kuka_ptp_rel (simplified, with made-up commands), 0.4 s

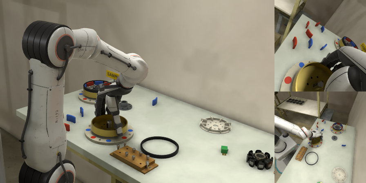R joints -32 -1 120 26 61 -104, 373 348 894, 1 -1 -100, -11 99 -1, 136, tips 21 -16 175, 30 143 178, 6 143 178, -18 135 173, -40 136 152. Torso joints 371. Base. Camera -106 -846 1544, 41 83 -37, 90 -43 4

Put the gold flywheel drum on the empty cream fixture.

PTP_REL {A1 0.07, A2 -0.03, A3 -0.08, A4 -0.11, A5 0.15, A6 0.00}
GRIP(135.8)
SET_thumb({thumb_x 1.0, thumb_y -7.0, thumb_z -2.9})
SET_index({index_x 0.1, index_y 8.7, index_z -2.8})
SET_middle({middle_x -0.2, middle_y 7.7, middle_z -1.7})
SET_ring({ring_x 0.5, ring_y 9.7, ring_z 0.0})
SET_little({little_x -0.3, little_y 7.6, little_z -4.7})
